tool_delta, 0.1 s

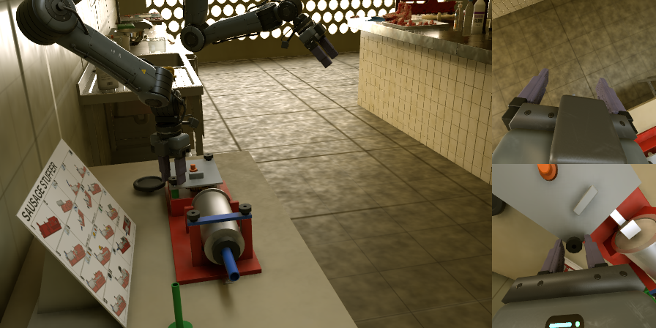R -214 521 1238, 0 100 0, 87 0 -49, 39. L 269 296 1679, 63 77 -15, -35 10 -93, 94. Base. Camera 643, -1 37 93, 100 4 0

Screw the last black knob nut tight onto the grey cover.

R500500500500500484477 L500500500
